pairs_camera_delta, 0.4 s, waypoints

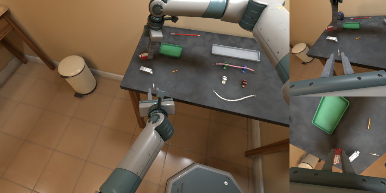R 26 -222 798, -11 49 87, 14 87 -47, 24. L 41 -23 704, -2 -46 89, 100 -8 -2, 25. Camera 652, -6 -47 -88

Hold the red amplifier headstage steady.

R: position x=-19 y=+49 z=-28 rotation rx=-2.7 ry=-17.0 rz=-32.0 grip=-24 | L: position x=+1 y=+0 z=+0 rotation rx=-0.3 ry=+0.0 rz=+0.0
